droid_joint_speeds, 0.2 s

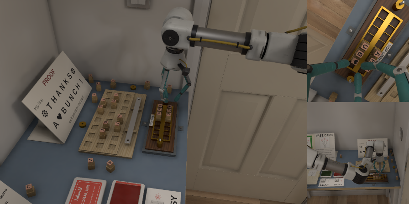R joints 30 59 -34 87 63 -88 -11, 526 -542 95, 2 -1 -100, 91 41 1, 23, tips 0 -27 200, 12 6 200, -11 7 200. Torso joints 488. Base. Camera 234 145 691, 35 -68 -64, -87 -49 5

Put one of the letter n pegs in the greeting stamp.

[-0.03, 0.01, 0.01, 0.04, 0.01, 0.00, 0.02, 0.87, 0.000, 0.000, 0.000, 0.000, 0.000, 0.000, 0.000, 0.000, 0.000, 0.000, 0.005, -0.004, 0.00]
